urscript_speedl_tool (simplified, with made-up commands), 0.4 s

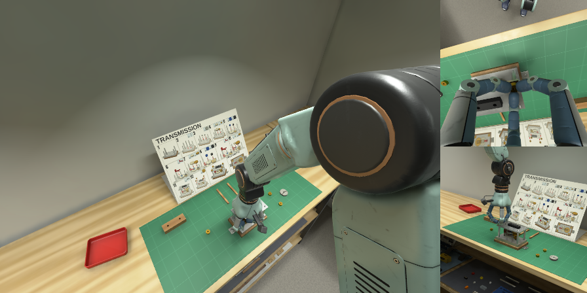R 85 636 327, 0 100 0, -99 0 14, 10, tips 0 -13 132, 12 6 132, -11 7 132. Base. Camera 725, 0 66 75, 100 0 0

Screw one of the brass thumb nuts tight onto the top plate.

speedl(in_tool([0.000, 0.000, -0.002, 0.01, -0.01, 2.09]), a=5)
rq_move(255)
set_thumb([0.000, 0.000, 0.000])
set_index([0.000, 0.000, 0.000])
set_middle([0.000, 0.000, 0.000])
set_base([0.000, 0.000, 0.000])
